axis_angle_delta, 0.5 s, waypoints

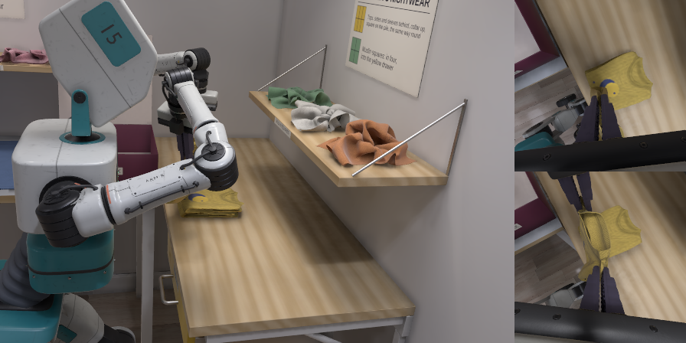R 335 142 1013, 16 36 -92, 80 -60 -10, 4. L 372 276 1013, 2 9 -100, 96 -29 -1, 6. Base. Camera 143 -1171 1504, 27 89 -36, 96 -26 9

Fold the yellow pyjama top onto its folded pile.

right position: 0.2 3.4 -0.7; rotation: -0.06 -0.06 1.00 10.4; gripper: 0.2
left position: -2.5 3.8 -0.6; rotation: -0.13 -0.02 0.99 11.5; gripper: 0.4
base: 0.0 0.0 0.0
